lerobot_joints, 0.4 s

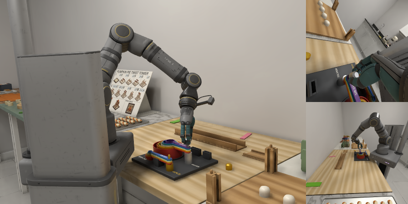R joints 11 40 -57 116 2 64 123, 124 -307 99, -4 0 -100, -97 22 4, 16, tips 13 23 105, 18 51 105, 4 52 105. Torso joints 596. Base. Camera -932 -373 444, 97 17 -19, 16 -99 -6
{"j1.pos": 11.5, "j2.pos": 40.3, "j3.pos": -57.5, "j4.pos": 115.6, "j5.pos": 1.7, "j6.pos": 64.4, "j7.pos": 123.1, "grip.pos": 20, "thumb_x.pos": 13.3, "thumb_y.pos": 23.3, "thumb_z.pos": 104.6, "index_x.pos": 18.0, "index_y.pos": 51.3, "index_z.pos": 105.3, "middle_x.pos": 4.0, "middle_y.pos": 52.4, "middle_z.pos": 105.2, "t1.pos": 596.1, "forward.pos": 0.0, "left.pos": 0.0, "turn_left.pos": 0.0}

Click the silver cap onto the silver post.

{"j1.pos": 11.8, "j2.pos": 41.0, "j3.pos": -56.9, "j4.pos": 115.5, "j5.pos": 2.2, "j6.pos": 63.9, "j7.pos": 123.2, "grip.pos": 1, "thumb_x.pos": 13.5, "thumb_y.pos": 29.5, "thumb_z.pos": 103.5, "index_x.pos": 17.8, "index_y.pos": 46.5, "index_z.pos": 103.5, "middle_x.pos": 3.2, "middle_y.pos": 50.7, "middle_z.pos": 104.4, "t1.pos": 596.1, "forward.pos": 0.0, "left.pos": 0.0, "turn_left.pos": 0.0}
